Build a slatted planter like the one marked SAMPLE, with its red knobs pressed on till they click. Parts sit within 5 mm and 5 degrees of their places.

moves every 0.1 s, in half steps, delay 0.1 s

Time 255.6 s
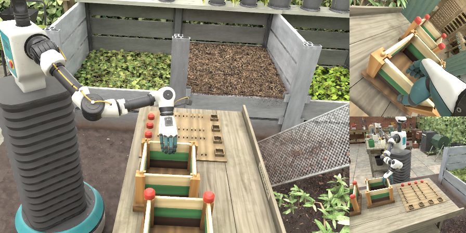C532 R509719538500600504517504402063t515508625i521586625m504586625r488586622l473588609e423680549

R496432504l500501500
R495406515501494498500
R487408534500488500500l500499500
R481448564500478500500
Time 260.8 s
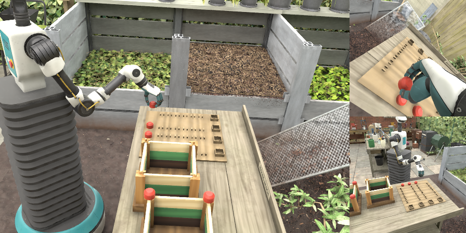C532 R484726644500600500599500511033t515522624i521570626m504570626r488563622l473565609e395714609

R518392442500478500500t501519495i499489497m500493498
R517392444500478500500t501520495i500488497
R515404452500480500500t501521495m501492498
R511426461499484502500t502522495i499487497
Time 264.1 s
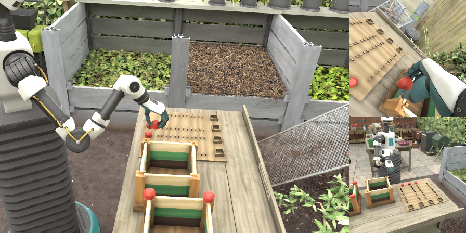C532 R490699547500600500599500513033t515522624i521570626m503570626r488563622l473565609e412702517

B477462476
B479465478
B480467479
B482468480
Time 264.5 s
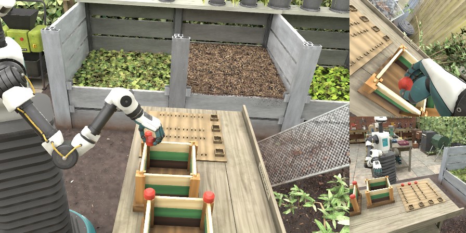C532 R487699518500600500600500506033t515522624i521570626m503570626r488563622l473565609e406702494

B483472482
B485475484
B487479486
B491483489
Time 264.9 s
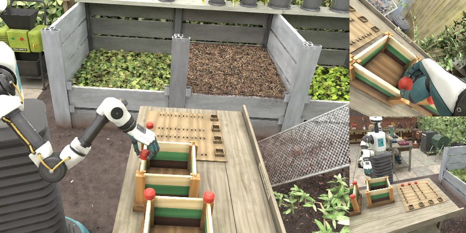C532 R482699496500600500600500501033t515522624i521570626m503570626r488563622l473565609e401702477

B493487492
B495491495
hold
hold
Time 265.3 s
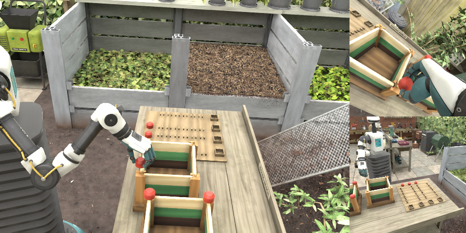C532 R480699485500600500600500498033t515522624i521570626m503570626r488563622l473565609e398703469

hold
hold
hold
hold
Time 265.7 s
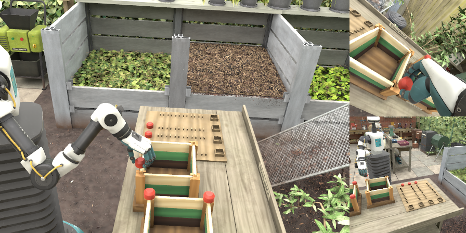C532 R480699486500600500600500498033t515522624i521570626m503570626r488563622l473565609e398702468

hold
hold
hold
R497518506
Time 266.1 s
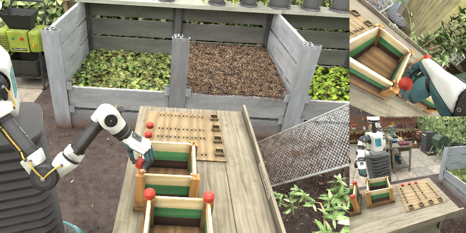C532 R480699485500600500600500498033t515522624i521570626m503570626r488563622l473565609e398702468

R497538508t502527492i500484495m501490497
R495546507t503529491i500483494
R497538506i499483495
R498534504m501489496
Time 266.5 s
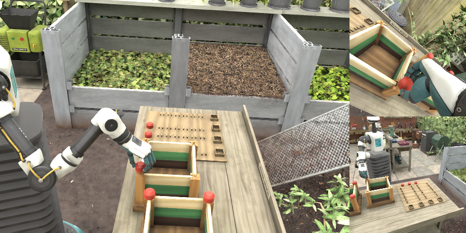C532 R480705486500600500600500498032t515522624i522569625m503570626r488563622l473565609e395705469

R498534502
R498536502
R498536502t502531490i499481494
R498534502t502533488i499480494m501488496
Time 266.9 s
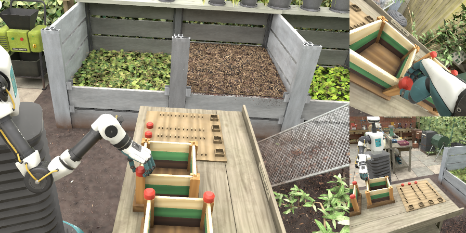C532 R480711486501600500600499498030t516524624i521569625m503569625r488563622l473565609e391707469

Rt503537485i500480494
Rt503539483i500479493
hold
Rt503538484
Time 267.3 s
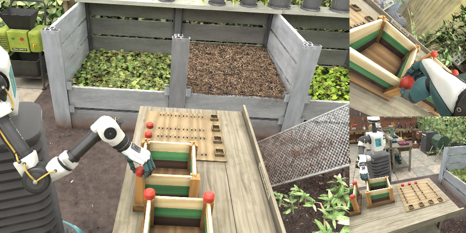C532 R480712487502600500600498498028t517525624i522568625m503569624r488563622l473565609e390708469

R498516500
R498502502
R500488502
R500476504
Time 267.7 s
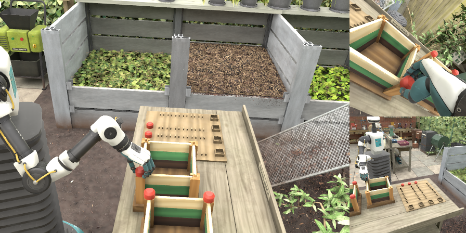C532 R480712486501600500600499498028t517526624i522568625m503569625r488563622l473565609e391708468

R498470504t502534486i498480494
Rt502535485i498479493m501487496
Rt501529490i498483495m501489497
R496494503t501526491i499484495m501490497
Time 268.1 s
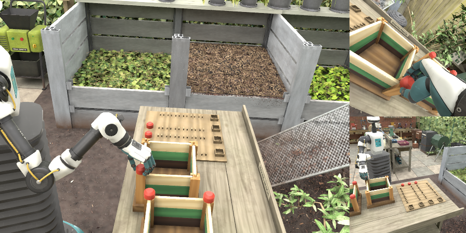C532 R480708486501600500600499498028t517526624i521568625m503570625r488563622l473565609e393707469

Rt501528490i499483495m501489497
R498494502t502532487i499481494m501488496
Rt502536485i499479493m501487496
R496500501t503537484i499478493m501486496
R496508501
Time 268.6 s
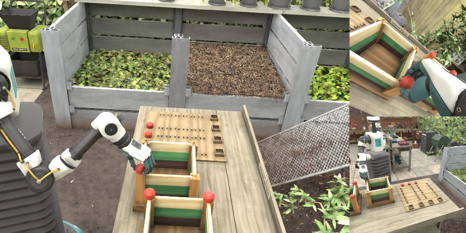C532 R480708487501600500600499498028t517526624i521568625m503570625r488563622l473565609e393706469

R496514501m501486495
R498516502
R498510504
R498504504
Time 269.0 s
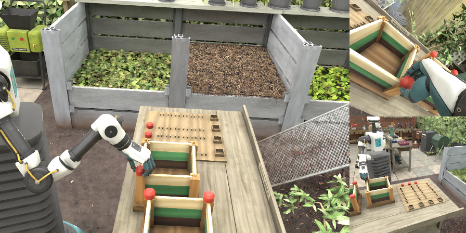C532 R480711486501600500600499498028t517526624i522568625m503570625r488563622l473565609e391707469

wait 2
Rt501529490i499483495m501490497
Rt500510498i500494499m500496499
Rt500499500i500501500m500501500r500501500l500501500
Rt500497500i500503500m500503500r500504500l500504500
